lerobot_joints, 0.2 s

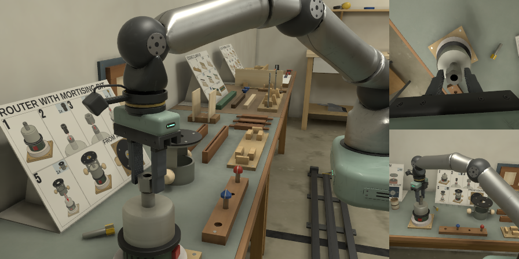R joints -48 55 10 50 -9 76 170, 461 547 185, 1 0 -100, 91 -41 1, 42. Torso joints 522. Camera 218 1054 440, 29 -91 -29, -95 -31 0
{"j1.pos": -48.2, "j2.pos": 54.9, "j3.pos": 10.3, "j4.pos": 49.8, "j5.pos": -9.0, "j6.pos": 75.8, "j7.pos": 170.4, "grip.pos": 38, "t1.pos": 521.5}

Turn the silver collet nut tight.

{"j1.pos": -48.2, "j2.pos": 54.9, "j3.pos": 10.3, "j4.pos": 49.8, "j5.pos": -9.0, "j6.pos": 75.8, "j7.pos": 170.4, "grip.pos": 39, "t1.pos": 521.5}
